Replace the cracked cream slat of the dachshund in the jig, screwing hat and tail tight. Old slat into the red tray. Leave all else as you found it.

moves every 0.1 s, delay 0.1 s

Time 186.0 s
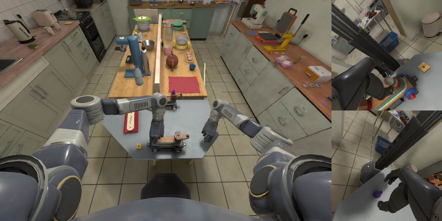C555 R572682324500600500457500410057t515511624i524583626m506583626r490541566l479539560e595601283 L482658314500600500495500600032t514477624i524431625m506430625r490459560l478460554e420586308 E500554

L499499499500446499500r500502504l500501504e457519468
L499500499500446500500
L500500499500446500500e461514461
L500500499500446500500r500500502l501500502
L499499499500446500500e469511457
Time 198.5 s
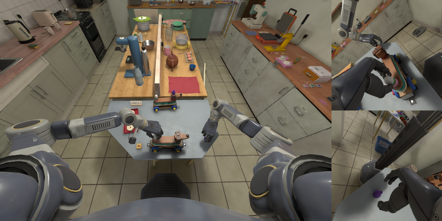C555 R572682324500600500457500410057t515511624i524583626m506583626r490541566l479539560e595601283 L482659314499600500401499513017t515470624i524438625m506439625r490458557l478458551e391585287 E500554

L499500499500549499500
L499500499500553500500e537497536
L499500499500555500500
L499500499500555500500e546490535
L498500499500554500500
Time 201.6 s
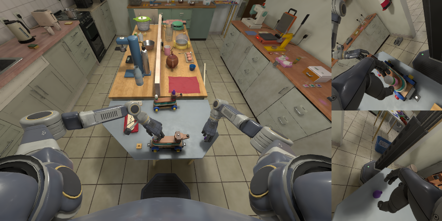C555 R572682324500600500457500410057t515511624i524583626m506583626r490541566l479539560e595601283 L482659315499600500402499522033t515477624i524429625m506429625r490461565l478461559e391582290 E500554

L501499499500463499500e487502482
L501499499500466499500e491519475
L501500498500465500500
L500500498500463500500
L499499500500461500500
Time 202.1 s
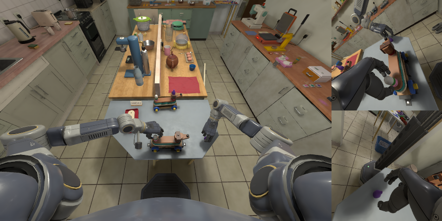C555 R572682324500600500457500410057t515511624i524583626m506583626r490541566l479539560e595601283 L482659314500600499411500455033t515477624i524429625m506429625r490460566l478461559e388595273 E500554

L499500501500457501500
L499500501500451501500
L499500501500447501500e553550467
L499500500500445502500
L499500499500448502500
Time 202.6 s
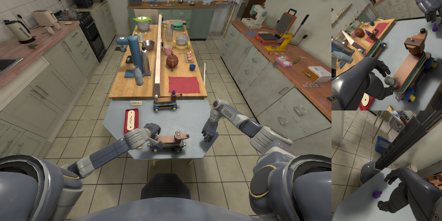C555 R572682325500600500457500410057t515511624i524583626m506583626r490541566l479539560e595601284 L482658315501600499480500402033t515477624i524429625m506429625r490460566l478461559e411624252 E500554

L499500499500455501500
L499501499500460501500e568518477
L499502497499473502500
L499503495499489502500
L498502497
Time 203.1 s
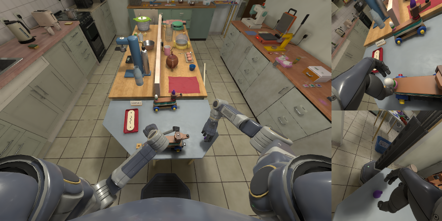C555 R572682325500600500457500410057t515511624i524583626m506583626r490541566l479539560e594601284 L482658315501600500548499412033t515477624i524429625m506429625r490460566l478461559e439632241 E500554

hold
hold
hold
L500500497t500495500i500504500m500505500
hold
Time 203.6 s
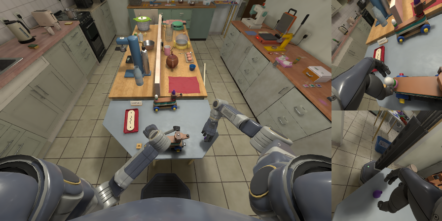C555 R572682325500600500457500410057t515511624i524583626m506583626r490541566l479539560e595601284 L482659315500600500548500412033t515477624i524429625m506429625r490460566l478461559e438632242 E500554

L500499498i500504500m500505500
L499499498t500496500i500504500m500505500
Lt500496500i500504500m500505500
Lt500496500i500504500m500505500
Lt500501500i500504501
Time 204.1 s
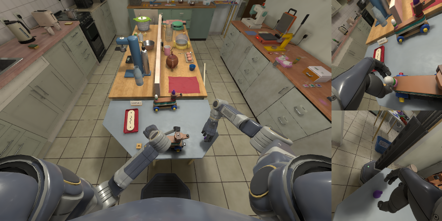C555 R572682325500600500457500410057t515511624i524583626m506583626r490541566l479539560e595601284 L482658315500600500548500412020t515471625i524436625m506437626r490460566l478461559e438632242 E500554

Li500504500m500500499
Lt500497499i499500500m500502499
L499500499500503500500t500491498i499501499m500504499r500500499
L500500500500515500500t500488498i499502499m500505499r500500497l501500497e467495517
L499499500500529500500t500490498i499503499m500505498e444488527
